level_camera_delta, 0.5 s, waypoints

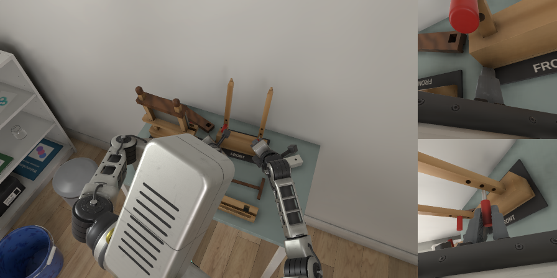R 167 885 626, -17 53 83, 58 74 -35, 15. L 13 981 689, 8 71 70, 65 49 -58, 0. Base. Camera 1006, -1 80 59, 100 1 0

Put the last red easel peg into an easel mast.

R501501504501500503486 L500507503499500500500 B500500500
